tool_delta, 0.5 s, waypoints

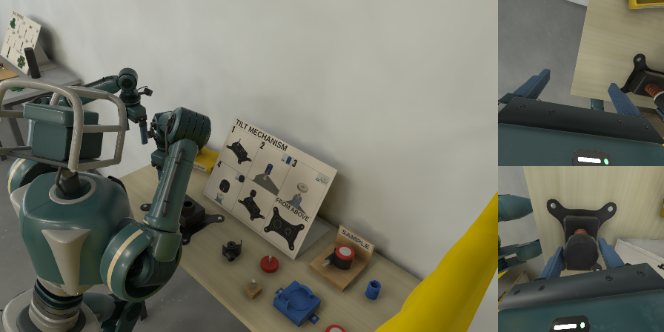R -219 805 1038, 1 100 0, 48 0 88, 63. L -374 762 1233, 0 100 0, 70 0 -71, 110. Base. Camera 926, 3 58 81, 100 -5 0

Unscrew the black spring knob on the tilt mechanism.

R499500500500500498482 L500500500 B500500500
